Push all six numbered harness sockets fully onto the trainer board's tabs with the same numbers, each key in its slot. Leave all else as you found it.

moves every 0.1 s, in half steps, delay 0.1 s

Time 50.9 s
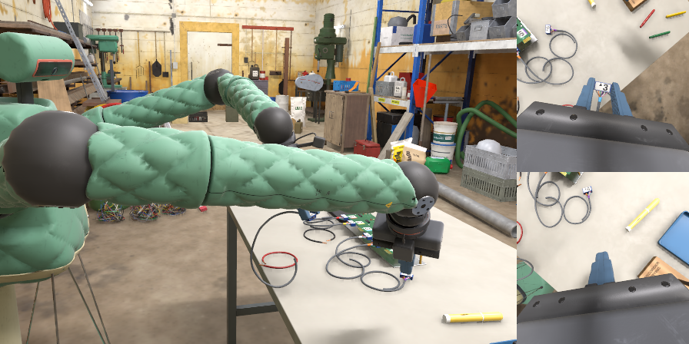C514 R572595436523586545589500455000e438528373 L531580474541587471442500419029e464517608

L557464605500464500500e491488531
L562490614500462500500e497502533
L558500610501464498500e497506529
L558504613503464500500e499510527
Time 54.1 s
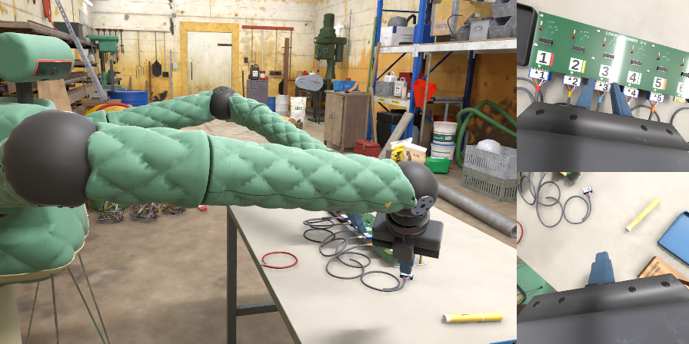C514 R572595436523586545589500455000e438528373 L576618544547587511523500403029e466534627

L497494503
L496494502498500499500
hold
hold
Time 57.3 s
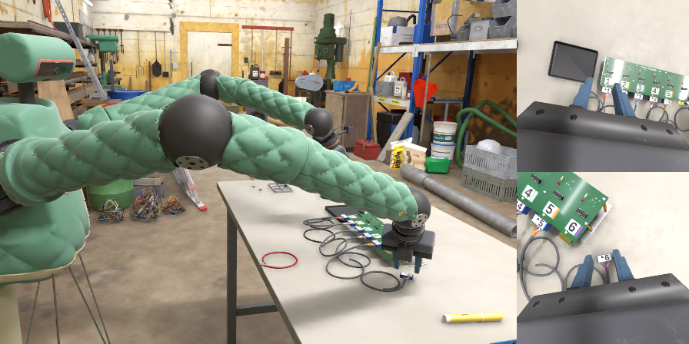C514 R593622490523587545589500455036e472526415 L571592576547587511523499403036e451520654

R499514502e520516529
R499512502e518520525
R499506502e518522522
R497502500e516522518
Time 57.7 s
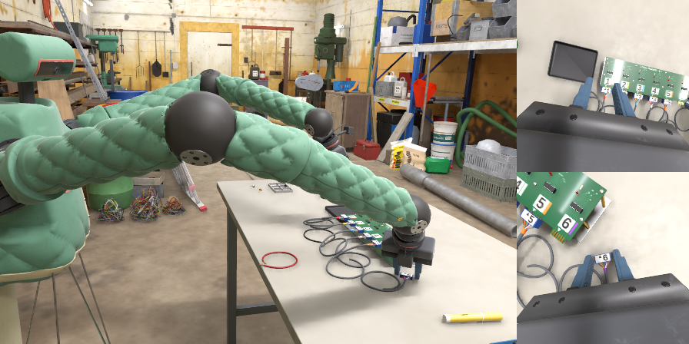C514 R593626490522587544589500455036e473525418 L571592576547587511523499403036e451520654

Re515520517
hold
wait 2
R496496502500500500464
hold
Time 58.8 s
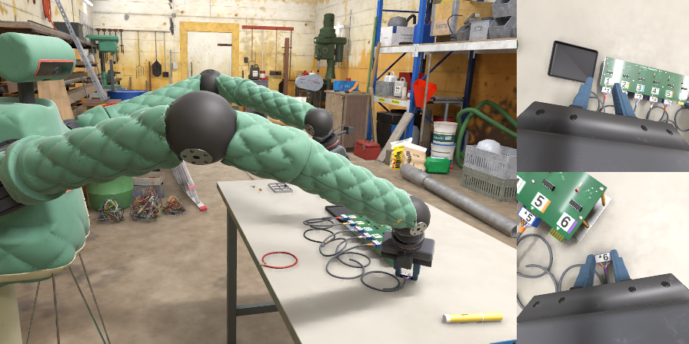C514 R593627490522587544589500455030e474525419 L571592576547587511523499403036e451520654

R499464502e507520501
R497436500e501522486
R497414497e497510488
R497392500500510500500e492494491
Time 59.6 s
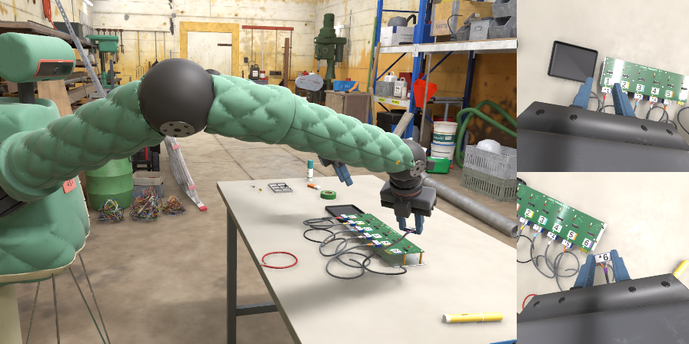C514 R592593491532587538576500435030e466512413 L571592576547588511523499403036e451520654

R444454550500550500500e482436542
R441486555500548500500e497476523
R445524546500546500500e513510513
R456556536500546500500e530534514
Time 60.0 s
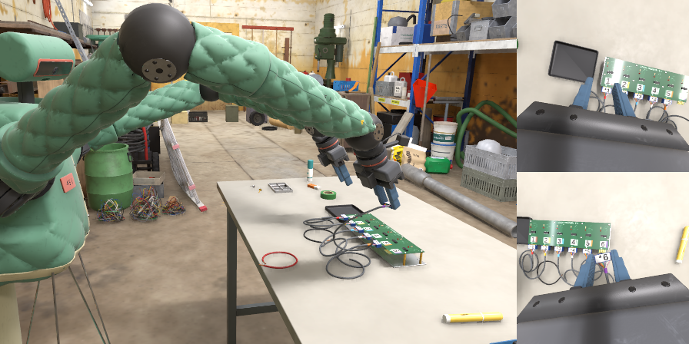C514 R581585502545586523546500411030e458493420 L571592576547587511523499403036e451520654

R469584526500538500500e547570505
R488602511500524500500e558608485
R505604497500512500500e556608488
R514588496e545576508 L498496499
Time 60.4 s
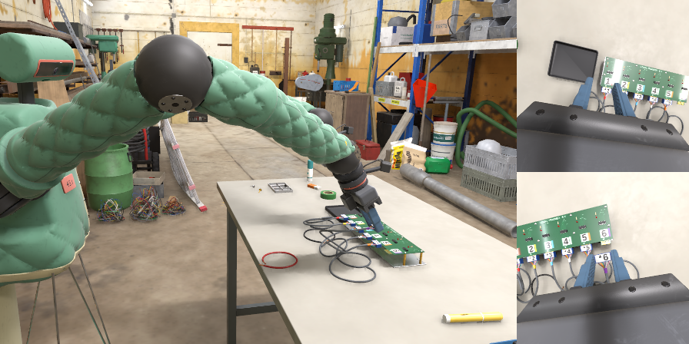C514 R577605505548587512525500403030e464504418 L571592577547588511523499403036e451521654

R516562500
R516538503 L495494503
R512518504501500498500
R505506504
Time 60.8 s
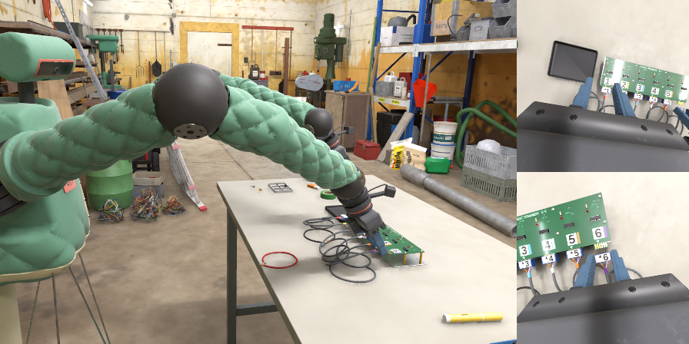C514 R581618505549587512524500403030e469514419 L571592576547587511523499403036e451520654

hold
hold
R497496500 L497498500
R499496502
R503496503499502502500
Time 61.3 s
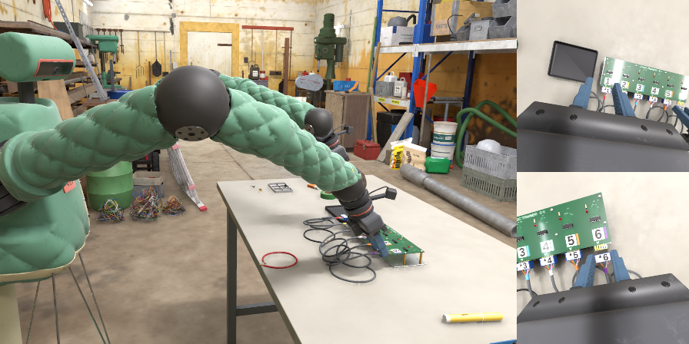C514 R581618505549586512524500403030e470515419 L571592576547587511523499403036e451520654

R507494503
R507496503
R507496503
R512496504
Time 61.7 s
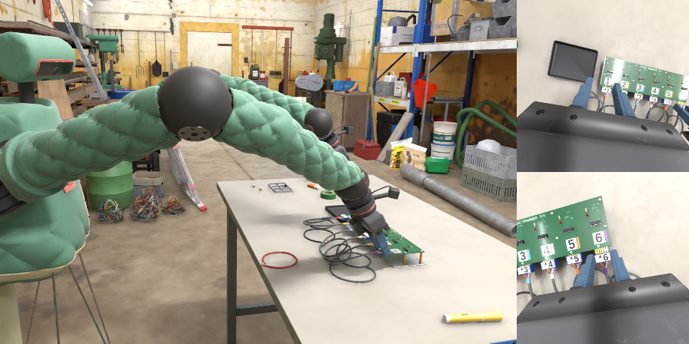C514 R583618506548587511523500403030e471516421 L571592576547587511523499403036e451520654

R515496504501500496500
R517496504
R517496504
R510496503501500496500
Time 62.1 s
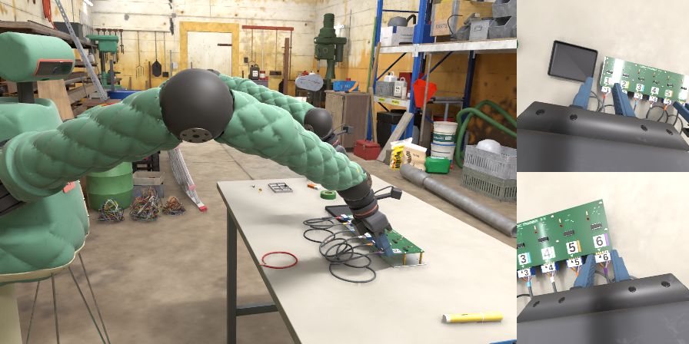C514 R585618506548587512523500403030e472517422 L570592576547587511523499403036e451521654

R507496503501500496500
R500496500500500497500
R496496499500500500500
hold
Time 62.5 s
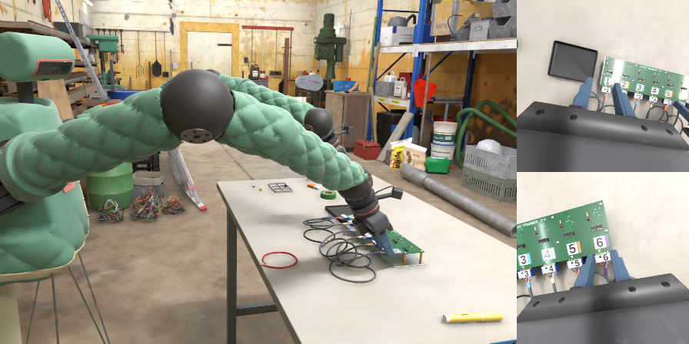C514 R585618506548587512523500403030e472517422 L571592576547588511523499403036e451521654

hold
hold
R496496502 L497496500
hold
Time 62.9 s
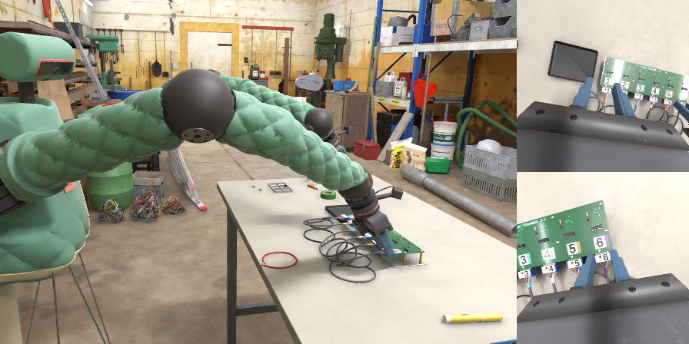C514 R585618506548587512523500403030e472516422 L571592576547587511523499403036e451520654

hold
R496496499500500500513
hold
hold
hold
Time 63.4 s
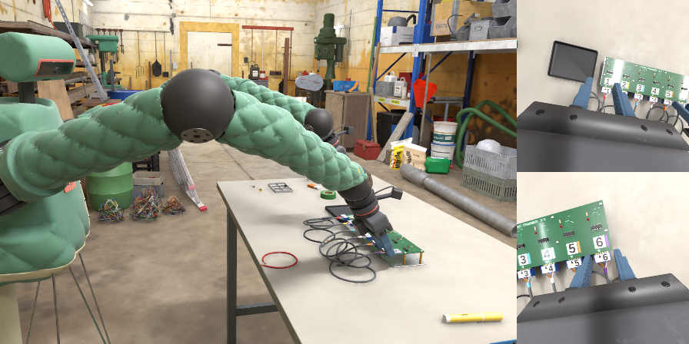C514 R585618506548587512523500403043e472516421 L571592576547587511523499403036e451520654

R497490503
R497476503
R496458502 L496496502
R494440501
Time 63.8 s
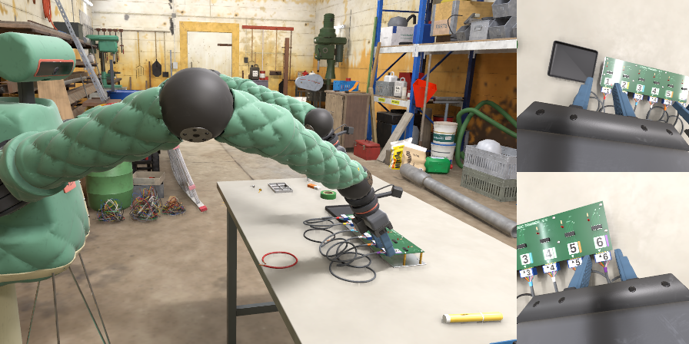C514 R584616506548587512523500403043e471516421 L571592576547588511523499403036e451521654

R488422498
R477408497
R467406494
R458416492
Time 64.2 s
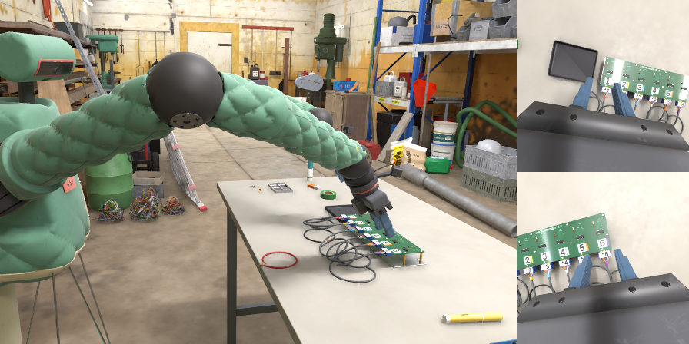C514 R582602505548587512523500403043e466509418 L571592576547587511523499403036e451520654

R458434489
R462452493
R473468496
R486486499 L499498502
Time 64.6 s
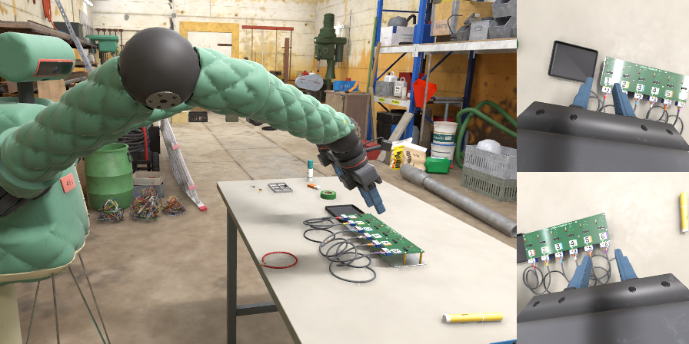C514 R574587503548587512523500403043e459502412 L571592576547587511523499403036e451521654

hold
hold
hold
hold
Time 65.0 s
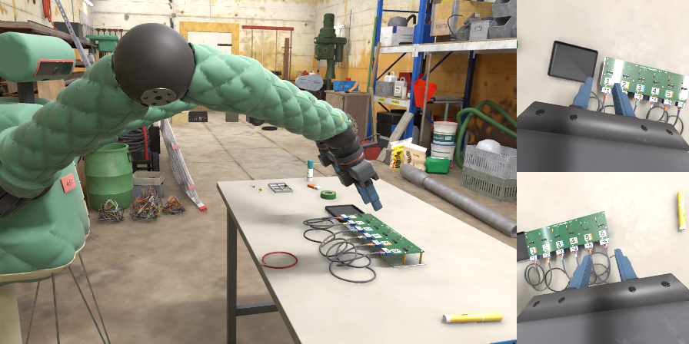C514 R572586503548587512523500403043e458501411 L571592576547588511523499403036e451521654

hold
R497496500
hold
hold
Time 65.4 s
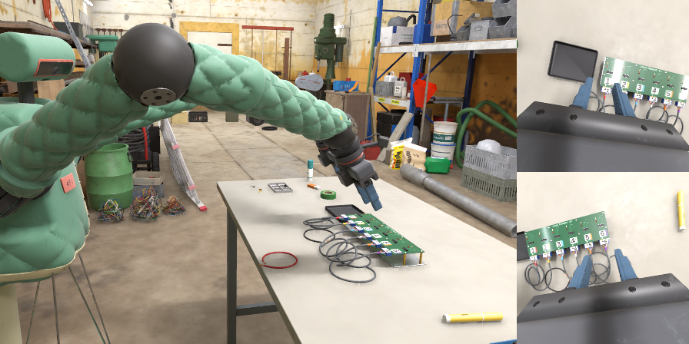C514 R572586503548587512523500403043e458501411 L571592576547587511523499403036e451521654

hold
hold
hold
hold
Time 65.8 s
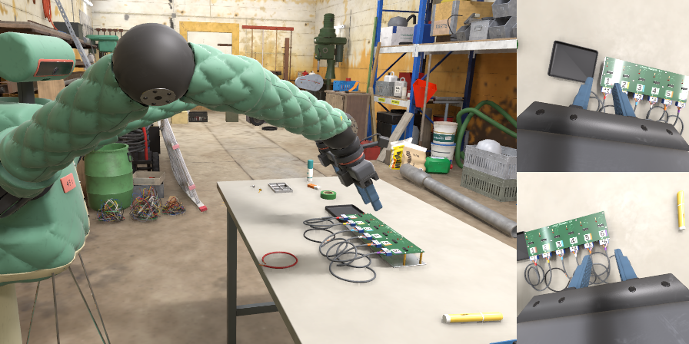C514 R572586503548587512523500403043e458501411 L571592576547587511523499403036e451521654

done
